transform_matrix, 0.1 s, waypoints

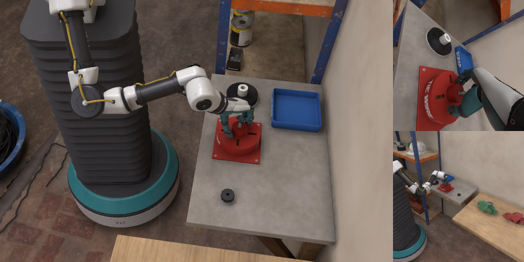R 486 -386 926, 28 -22 -93, 74 67 6, 62, tips 15 8 125, 24 85 125, 6 86 125, -10 40 66, -21 39 59. Base. Camera 319 -1198 1884, 3 64 -77, 100 -3 1
matrix: -0.609 0.743 0.277 0.486 0.711 0.667 -0.223 -0.386 -0.351 0.061 -0.935 0.926; gripper: 0.062; thumb: 0.015 0.008 0.125; index: 0.024 0.085 0.125; middle: 0.006 0.086 0.125; ring: -0.010 0.040 0.066; little: -0.021 0.039 0.059
base: 0.000 0.000 0.000

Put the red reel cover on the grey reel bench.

matrix: -0.609 0.743 0.277 0.487 0.711 0.666 -0.224 -0.388 -0.351 0.061 -0.934 0.926; gripper: 0.047; thumb: 0.015 0.019 0.125; index: 0.024 0.073 0.125; middle: 0.006 0.074 0.125; ring: -0.010 0.041 0.064; little: -0.021 0.040 0.059
base: 0.000 0.000 -0.001
